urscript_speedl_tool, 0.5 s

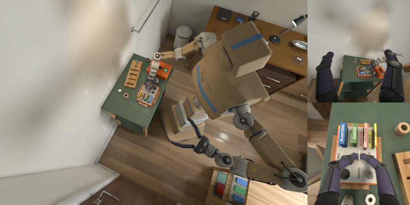R -8 1198 588, -23 81 -54, -92 1 40, 5, tips 0 -11 145, 0 10 146. L 170 730 116, -81 7 59, 53 -37 77, 126, tips 0 75 146, 0 -74 147. Base. Camera 2075, 3 94 35, 100 -4 0

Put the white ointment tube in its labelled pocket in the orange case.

speedl(in_tool([-0.013, 0.001, 0.020, 0.00, 0.00, 0.00]), a=5) # right
rq_move(255) # right
set_thumb([0.000, 0.000, 0.000]) # right
set_index([0.000, 0.000, 0.000]) # right
speedl(in_tool([0.000, 0.000, 0.000, 0.00, 0.00, 0.00]), a=5) # left
rq_move(0) # left
set_thumb([0.000, 0.000, 0.000]) # left
set_index([0.000, 0.000, 0.000]) # left
set_base([0.000, 0.000, 0.000])
